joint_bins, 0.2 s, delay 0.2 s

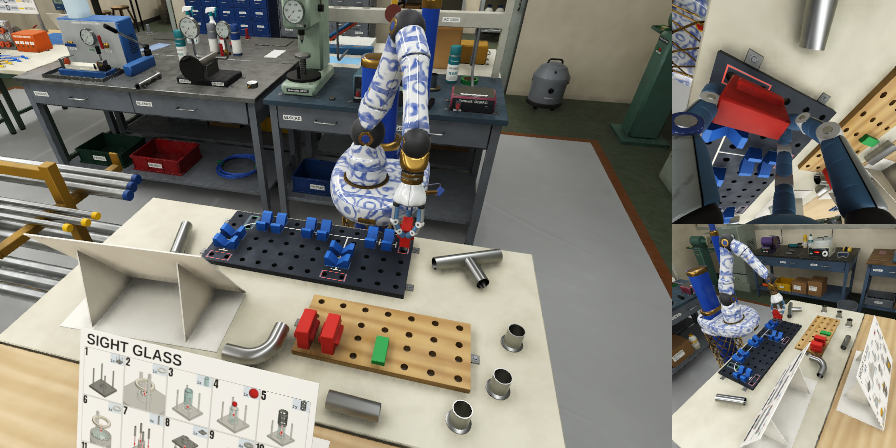R joints -94 15 -65 134 16 28 17, 372 176 104, 23 2 -97, 97 1 23, 49, tips 0 -80 146, 7 5 147, -7 4 147. Torso joints 538. Base. Camera 1297 224 818, -77 -21 -60, -25 97 -1

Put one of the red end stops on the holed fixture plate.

128 128 128 128 128 128 128 60 128 128 128 128 128 128 128 128 128 128 128 128 128
